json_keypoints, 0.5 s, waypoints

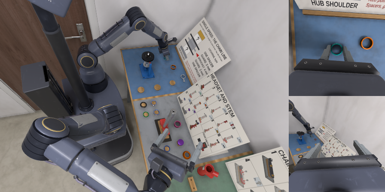R 252 -438 456, 85 53 -10, 51 -75 43, 110. L 648 245 18, 36 -8 -93, -22 -98 0, 40. Base. Camera 32 -515 995, 27 43 -86, 92 -39 9
{"right": {"points": [150.7, -501.5, 467.8, 218.9, -390.0, 428.5, 285.5, -486.9, 484.0]}, "left": {"points": [604.1, 255.3, 128.9, 641.3, 215.9, 17.6, 654.3, 274.6, 17.4]}, "base": [0.0, 0.0, 0.000]}

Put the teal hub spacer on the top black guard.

{"right": {"points": [150.5, -501.5, 467.8, 218.8, -390.1, 428.5, 285.2, -487.0, 484.1]}, "left": {"points": [562.2, 246.0, 219.6, 599.3, 211.9, 108.1, 610.8, 258.2, 108.0]}, "base": [0.2, -0.1, 0.000]}
